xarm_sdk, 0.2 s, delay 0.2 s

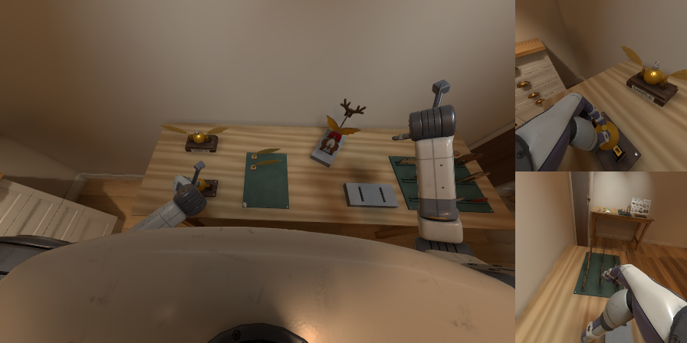R 498 -500 259, 47 -11 -87, -22 -98 0, 96, tips 15 -12 123, 21 106 124, 4 106 125, -13 107 122, -28 104 102. L 397 275 73, 45 -14 -88, -30 -95 0, 3, tips 15 -33 124, 16 -57 126, 7 -45 63, -10 -43 57, -22 -41 52. Base. Head 3 62. Camera 114 3 718, 47 3 -88, 5 -100 0
right.set_servo_cartesian([498.3, -499.7, 258.7, -179.9, -29.1, -12.7])
right.set_gripper_position(850)
right.move_thumb(15.0, -12.1, 123.1)
right.move_index(21.1, 105.7, 124.2)
right.move_middle(4.0, 106.4, 125.3)
right.move_ring(-12.5, 106.7, 121.6)
right.move_little(-28.1, 104.4, 102.2)
left.set_servo_cartesian([397.1, 274.9, 73.2, -179.7, -28.2, -17.4])
left.set_gripper_position(26)
left.move_thumb(14.9, -32.7, 124.5)
left.move_index(15.9, -56.7, 125.6)
left.move_middle(6.6, -44.6, 63.5)
left.move_ring(-10.0, -42.7, 56.7)
left.move_little(-21.8, -41.3, 51.8)
base.move(0.0, 0.0, 0.0)
head.move(3.1, 61.9)

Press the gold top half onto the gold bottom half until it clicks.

right.set_servo_cartesian([498.5, -499.6, 258.4, -179.9, -29.1, -12.7])
right.move_index(21.1, 105.6, 124.3)
right.move_ring(-12.6, 106.7, 121.6)
left.set_servo_cartesian([396.1, 273.9, 71.2, -179.7, -28.2, -17.4])
left.set_gripper_position(128)
left.move_thumb(14.9, -25.0, 124.2)
left.move_index(14.8, -66.8, 125.4)
left.move_middle(6.6, -43.9, 68.1)
left.move_ring(-9.8, -42.2, 60.1)
left.move_little(-21.9, -40.0, 54.7)
base.move(-0.1, -0.1, 0.0)
head.move(3.0, 61.8)
